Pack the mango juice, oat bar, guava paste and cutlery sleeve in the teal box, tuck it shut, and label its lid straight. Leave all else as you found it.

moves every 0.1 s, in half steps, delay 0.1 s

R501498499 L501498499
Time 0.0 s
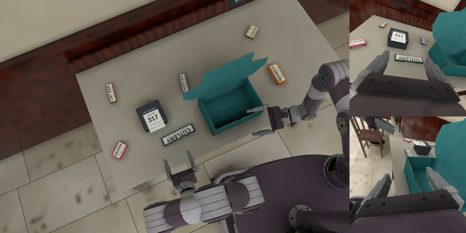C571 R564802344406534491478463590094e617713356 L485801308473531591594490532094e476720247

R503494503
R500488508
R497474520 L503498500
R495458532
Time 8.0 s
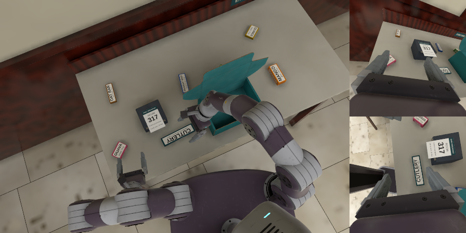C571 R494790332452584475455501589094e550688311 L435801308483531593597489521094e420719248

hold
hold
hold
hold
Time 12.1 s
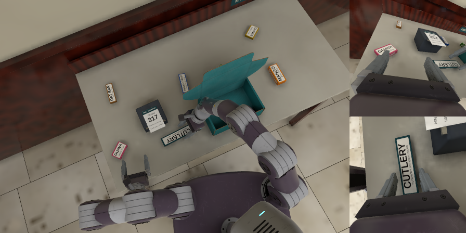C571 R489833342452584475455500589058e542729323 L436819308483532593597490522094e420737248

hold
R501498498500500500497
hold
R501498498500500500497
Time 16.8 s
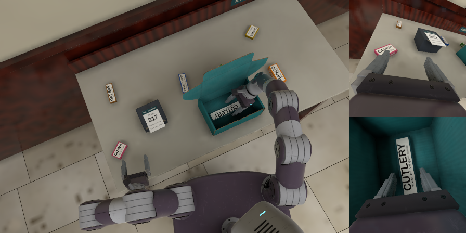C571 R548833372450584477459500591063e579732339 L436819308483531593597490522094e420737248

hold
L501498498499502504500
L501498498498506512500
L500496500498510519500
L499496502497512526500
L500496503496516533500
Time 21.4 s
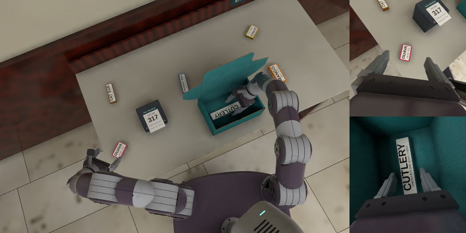C571 R548833372450584477459500591063e579732339 L410805310524577560593500462094e437706268

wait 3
L504496498
hold
L503496497
hold
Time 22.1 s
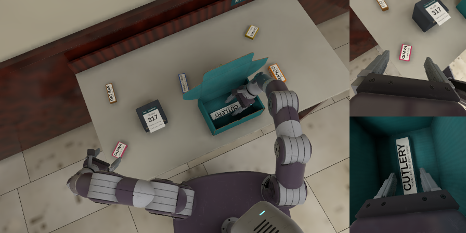C571 R548833372450584477459500591063e579732339 L410805310525577560593500462094e438706268

hold
R501486498 L503508503500500500497
R501470498 L504524508500502500500
R501444498 L504546514500504503497
R503420500 L508566522500504503500
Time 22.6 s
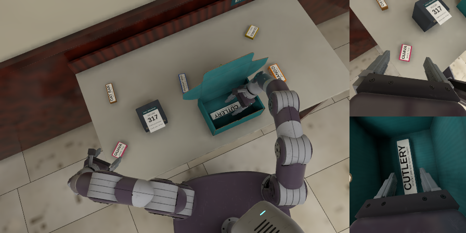C571 R548827372450584478459500591063e579727337 L411811312525577559592500461088e435710269

R506404499500502500500 L512576533502504501497
R509400502500508500500 L517578540
R520418514500526503500 L516568537499502502497
R534442525499544504500 L516554531
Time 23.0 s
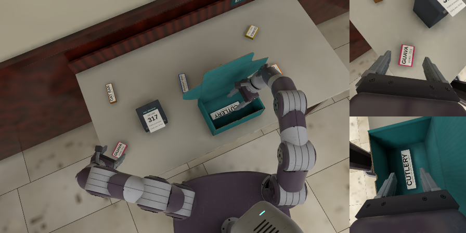C571 R549809373449584481463499593063e581713331 L413826319527576559591500459082e430722276

R543466530498552506500 L514538524502500501497
R546484533501554506500 L510524516502498501500
R544490534502554504500 L505510507500498500497
R544490534501554506500
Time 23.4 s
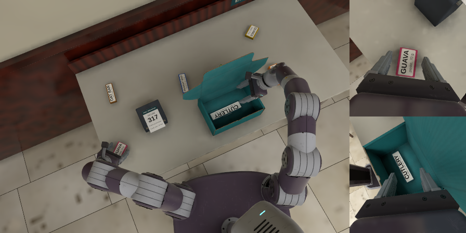C571 R558803380442582502502499600063e587709326 L415833323527577558591500459076e429727279

R547492534501556506500 L501498498502500501497
R553494536502556504500 L501498498
R562498538502554504500 L501498498500500500497
R569502542502554504503
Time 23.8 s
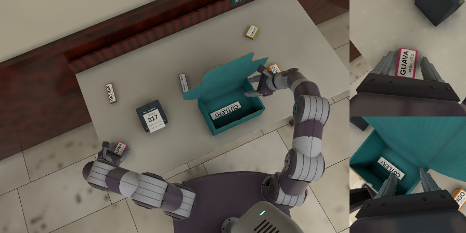C571 R569802388445580526542500591063e592707323 L415834323526576559591500459070e429727279

R581510549503554503500 L501496498499500502497
R592516552503550503500
R596522550502544501500 L501498498500500500497
R596526550503540500500
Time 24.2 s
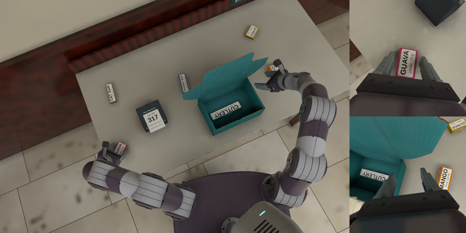C571 R589805400459578547576501565066e599711325 L415834323526577558591500459064e429727279

R597528549503536500500 L501498498500500500497
R594530546504534501503
R579544539503528500500 L501498498502500501497
R557556529503520500500
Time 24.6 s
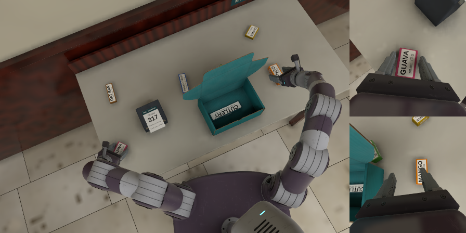C571 R607812409470577556588501547069e606721330 L415833323526577558591500459058e429727279

R531548515503510500500 L500498500500500500497
R511532506501504498500
R502516501 L500498497500500500497
R498504499501500498500
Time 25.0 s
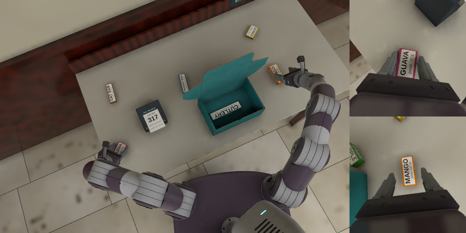C571 R612821412474577558592501540069e608728332 L415833324526577558591500459052e429727279

L501498498500500500497
hold
L501498498500500500497
hold
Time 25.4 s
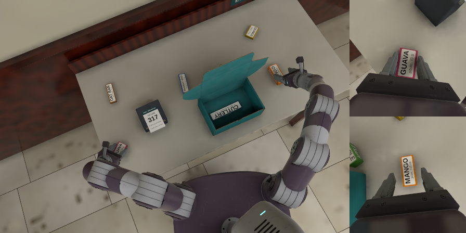C571 R612821412474577559592500540069e608728332 L415833323526577558591500459049e429727279

L498498499
L498500499500500500497
hold
hold
L501486498
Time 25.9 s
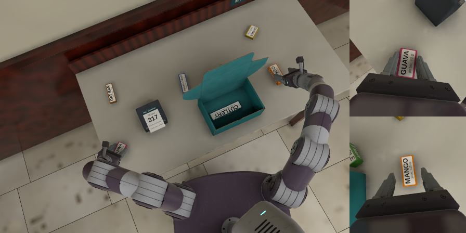C571 R612821412474577559592500540069e608728332 L415833323526577558591500459047e429727279

L504468498
L518444500500502500500
R501498498 L537428502500508500500
L567434506501514498500
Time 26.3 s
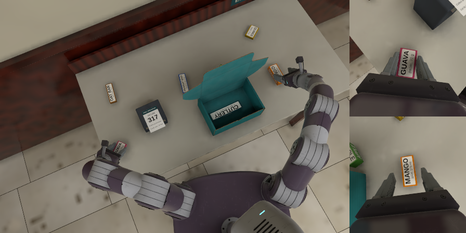C571 R612821412474577559592500540069e608728332 L417825324526577558591500458047e434718278

L593446510501518498500
L606454510501520498500
L609458509501520498500
L608462511501520498500
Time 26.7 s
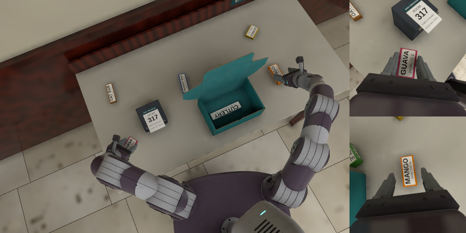C571 R612821412474577559592500540069e608728332 L437814326533577554585501447047e447706280

L608462514501522498500
L608466517500522497500
L609470522500520497500
L608474529501518498500
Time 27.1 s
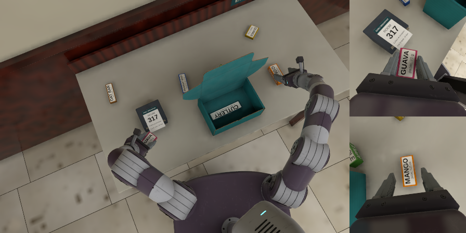C571 R612821412474577559592500540069e608728332 L463806330542577548575500434047e461699282

L605476532501518498500
L606480535501518498500
L603486541501516498500
L602490546501514496500
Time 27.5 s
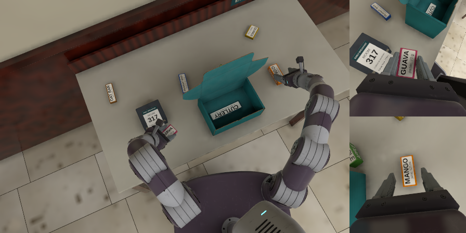C571 R612821412474577559592500540069e608728332 L482803337546577543567501426047e473696285

L600492549503514497500
L599494553501514498500
L599496553501512498500
L597496552503512497500
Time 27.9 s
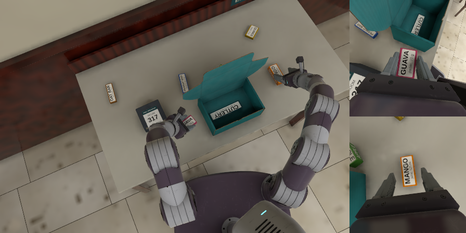C571 R612821412474577559592500540069e608728332 L504802348551577538559500420047e482698292

L597496552503514497500
L597496552501514498500
L597496552501512498500
L597496552501512498500
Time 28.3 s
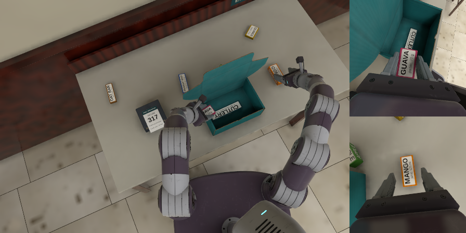C571 R612822412474577559592500540069e608728332 L525802359554577533551500414047e491701301

L597500552501512498500
L590518548501512498500
L577542542501510498500
L548572527501506498500
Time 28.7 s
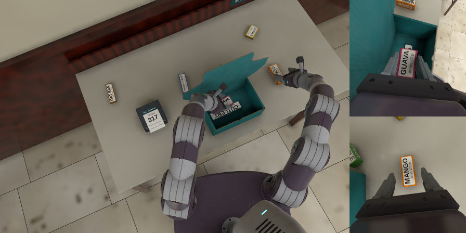C571 R612822412474577559592500540069e608728332 L545805370557577528543500410047e501709312

L522592511
L506588502
L498572499
L497550497
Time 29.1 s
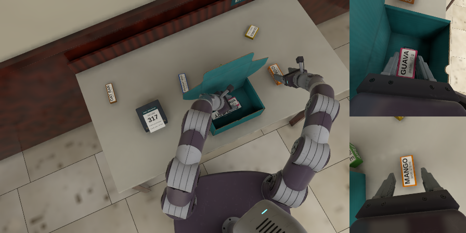C571 R612822412474577559592500540069e608728332 L549823373558577527542500409047e504724319

L497534497501500498521
L498516499
hold
L500500497
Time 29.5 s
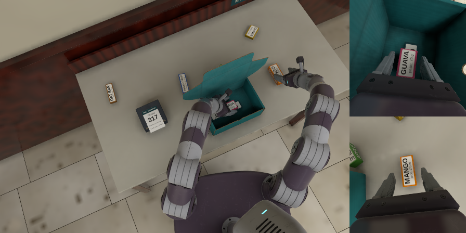C571 R612822412474577559592500540069e608728332 L549829373559576527542500409068e504728320

hold
hold
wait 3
L497498497
hold
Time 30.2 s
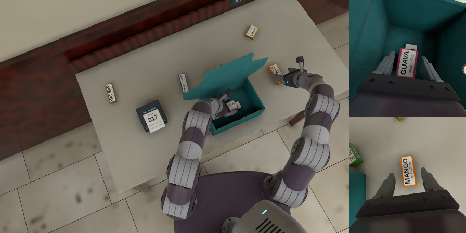C571 R612822412474577559592500540069e608728332 L549830373559576527542500409068e504728320

hold
hold
R495502503500502500497 L498486499
R491510511 L497468497
R488520521501502498497 L497444497
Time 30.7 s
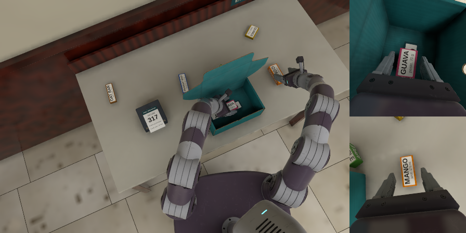C571 R612823414474577559592501540066e607729333 L549827373559576527542500409068e504725319

R487528525501504498500 L497422497
R488532521500504500497 L489410491500498500500
R490534515 L477408481500496500500
R494526511503500500497 L451434465500490500500
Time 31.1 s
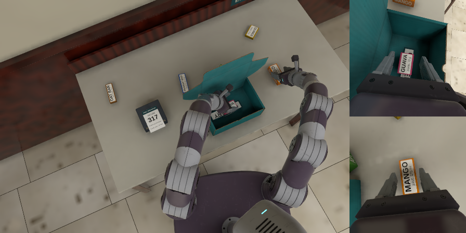C571 R609830419475577559593501538060e606737337 L547809371558576529544501410068e501711312

R496518507 L427466450500486500500
R497508503501500498497 L413486442500484500500
L409496441497482500500
R498496499500500500497 L408502445497480500500e462480458
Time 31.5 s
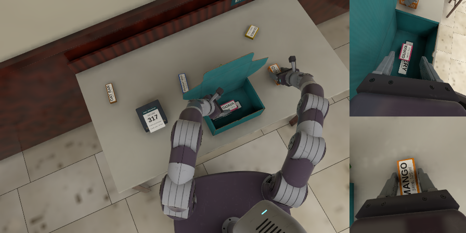C571 R609833420476577559592500538054e606740338 L532804362555576535553501415068e492703300

L404504450499478502500e462484461
R498498499500500500497 L400504461499476502500e460488467
L394504475499474502500
R498496499501502498497 L390506489499472502500
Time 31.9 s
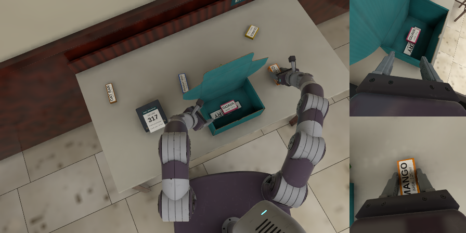C571 R609833420475577559592500538048e606740338 L511804353548576543566500425068e484700293

L389508502500470500497
R498498499500500500497 L391508516500468500500
R500498497 L390508526499468502500
L391508535499468502500
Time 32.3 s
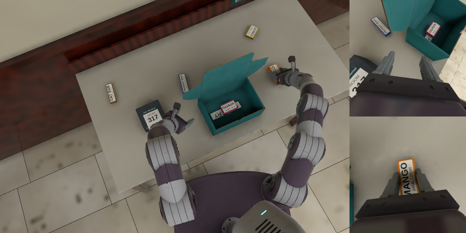C571 R609833420476577559593500538045e606740338 L488806355538576552581499441068e475701293

L393508539500466503500
L393508539500466503500
L393506539502466501500
L393506539502466501500
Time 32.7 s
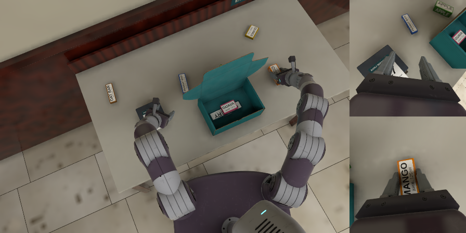C571 R609833420476577559593500538045e606740338 L466808363525576559592500462065e467705297

L393506539502466501497
L393506539499466502500
L393506539499466502500
L394506537502466501500
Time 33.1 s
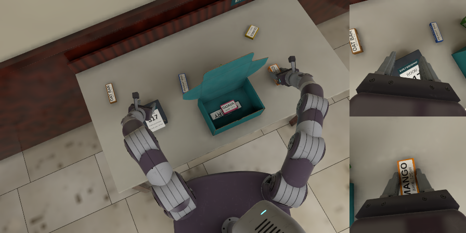C571 R609833420476577559593500538045e606740338 L441810373508577563599499488062e459709302

L393506536502466501500
L393506536502466501500
L393506536502466501497
L395506536500466503500
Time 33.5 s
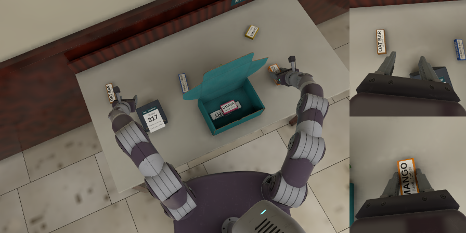C571 R609833420476577559593500538045e606740338 L421811381495577564600499509062e450715307

L397508534500468503500
L413524530502472501500
L434542521502478501500
L461542512
